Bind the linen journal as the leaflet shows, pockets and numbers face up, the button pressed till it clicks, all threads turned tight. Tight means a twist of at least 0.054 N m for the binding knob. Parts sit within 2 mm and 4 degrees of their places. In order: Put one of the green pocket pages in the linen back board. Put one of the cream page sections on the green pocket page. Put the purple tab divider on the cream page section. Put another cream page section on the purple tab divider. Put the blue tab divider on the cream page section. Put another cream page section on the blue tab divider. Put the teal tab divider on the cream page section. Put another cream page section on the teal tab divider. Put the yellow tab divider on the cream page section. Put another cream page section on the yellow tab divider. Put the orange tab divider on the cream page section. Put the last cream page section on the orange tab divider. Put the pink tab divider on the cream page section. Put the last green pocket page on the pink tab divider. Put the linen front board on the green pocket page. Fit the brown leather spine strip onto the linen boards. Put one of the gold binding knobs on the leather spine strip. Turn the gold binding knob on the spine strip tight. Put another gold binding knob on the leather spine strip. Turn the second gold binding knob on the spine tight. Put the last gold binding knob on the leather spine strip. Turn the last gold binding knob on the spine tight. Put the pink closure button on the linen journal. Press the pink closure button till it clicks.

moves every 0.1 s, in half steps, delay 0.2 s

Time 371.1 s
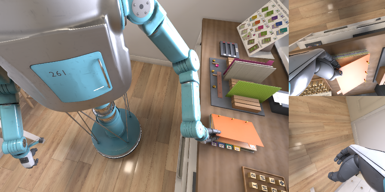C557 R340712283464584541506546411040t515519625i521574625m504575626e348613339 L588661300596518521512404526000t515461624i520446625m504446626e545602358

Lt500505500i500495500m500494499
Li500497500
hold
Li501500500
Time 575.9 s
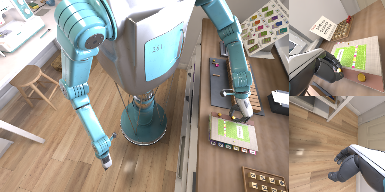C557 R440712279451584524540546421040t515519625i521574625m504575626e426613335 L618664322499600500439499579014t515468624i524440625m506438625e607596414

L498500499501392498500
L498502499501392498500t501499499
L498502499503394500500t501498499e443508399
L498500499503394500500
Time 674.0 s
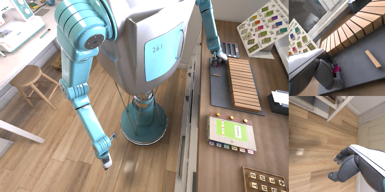C557 R440712279451584524540546421040t515519625i521574625m504575626e426613335 L633678431500600500400500493011t517472607i518436608m506457574e581579473

Lt500497499i500503499m500500497
L500500500t500498500m500500497
Li500504500m500500497
Lm500500497
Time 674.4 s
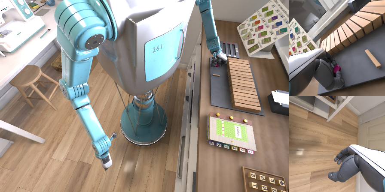C557 R440712279451584524540546421040t515519625i521574625m504575626e426613335 L633678431500600500400500493010t518471606i518436607m506457571e581579473

L500494500m500500497
L500484500
L499470494m500499498e513472506
L495464483500502500500e520468504
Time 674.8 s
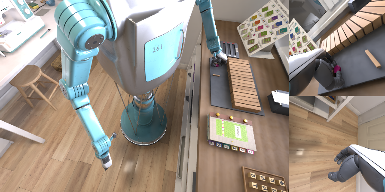C557 R440712279451584524540546421040t515519625i521574625m504575626e426613335 L633678431500600500400500493010t518471607i518436608m506456567e581578474

L494470451500504500500
L486478419500508500500
L483482401500510500500
L482486395500510500500
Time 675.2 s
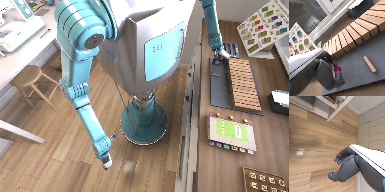C557 R440712279451584524540546421040t515519625i521574625m504575626e426613334 L632671423500600500400500496010t518471607i518436608m506455565e585576473

L481488394499508502500
L481488394499508502500e506562451
L481490394500510500500e504562444
L484490394498510499500e501564436
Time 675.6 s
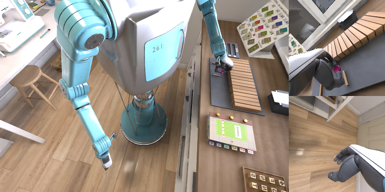C557 R440712279451584524540546421040t515519625i521574625m504575626e426613335 L628668401500600500400500502010t518471607i518436608m506455565e586589464

L482490395497510500500
L481490394499510502500
L481492394500510500500
L482492395500510500500
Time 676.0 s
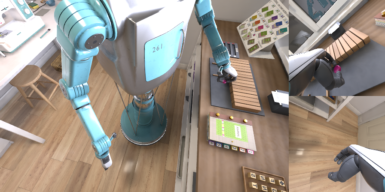C557 R440712279451584524540546421040t515519625i521574625m504575626e426613334 L624666381500600500400500509010t518471607i518436608m506455565e586599453

L482492395500510500500
L481494394500510500500e501530408
L481494394498508499500e502524406
L482494395497508500500e498518405
